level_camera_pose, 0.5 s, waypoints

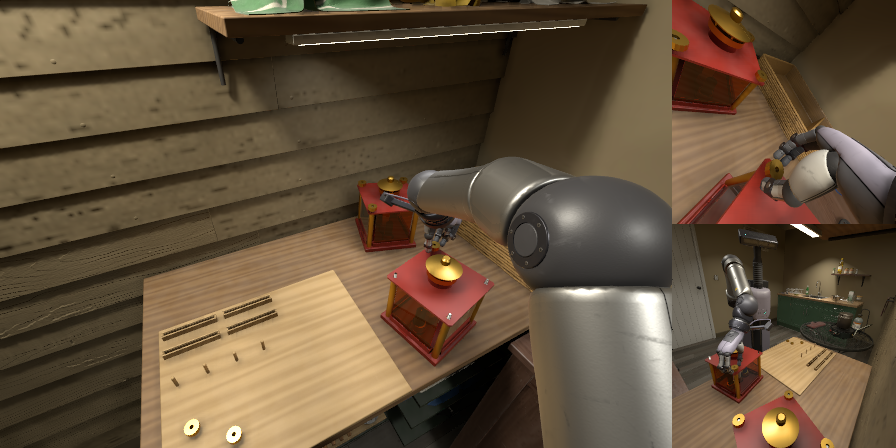R 215 436 493, 0 100 -1, 74 1 67, 26, tips 14 19 104, 20 57 105, 5 58 106, -8 35 47. Base. Camera 594, 0 61 79, 100 0 0
R554609373500600499574501567026t500500500i500500500m500500500r500500500 B500500500

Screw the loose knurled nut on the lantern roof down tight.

R553609373500600499465501594032t499498500i500504500m500503499r500498508
